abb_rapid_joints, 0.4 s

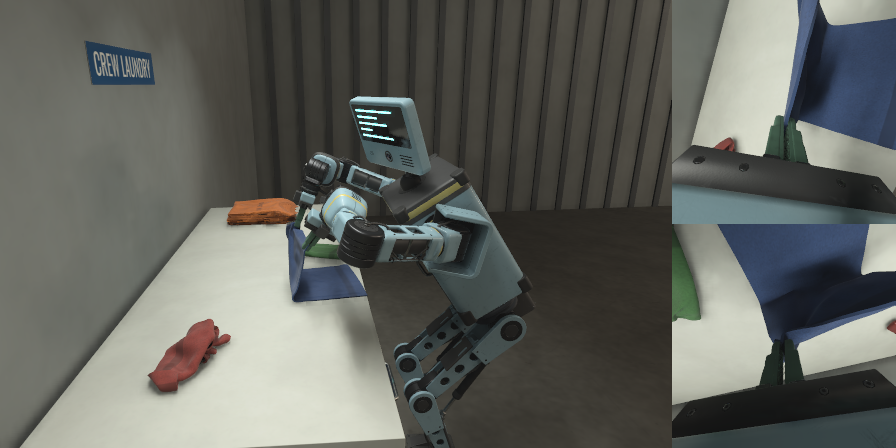R joints 139 39 -85 113 88 -89 -107, 522 -140 1006, 38 7 -92, -4 100 6, 5. L joints 136 38 -84 129 72 -79 6, 486 74 994, 56 -26 -79, -83 -13 -55, 4. Torso joints 325. Base. Camera 448 1449 1489, -4 -95 -29, -100 5 -2
T_ROB_R: MoveAbsJ [139.5,39.2,-85.1,112.8,88.0,-89.4,-107.3], vmax, fine, tool0;
T_ROB_R: g_MoveTo 4.8;
T_ROB_L: MoveAbsJ [136.1,38.4,-84.4,128.6,72.0,-79.1,6.3], vmax, fine, tool0;
T_ROB_L: g_MoveTo 3.6;
Set_torso [325.0];
Set_base [0.0,0.0,0.0];

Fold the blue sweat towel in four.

T_ROB_R: MoveAbsJ [139.4,39.0,-85.1,112.4,87.9,-89.4,-107.5], vmax, fine, tool0;
T_ROB_R: g_MoveTo 4.1;
T_ROB_L: MoveAbsJ [136.1,38.4,-84.3,128.5,72.1,-79.1,6.1], vmax, fine, tool0;
T_ROB_L: g_MoveTo 5.5;
Set_base [-0.6,0.0,0.0];
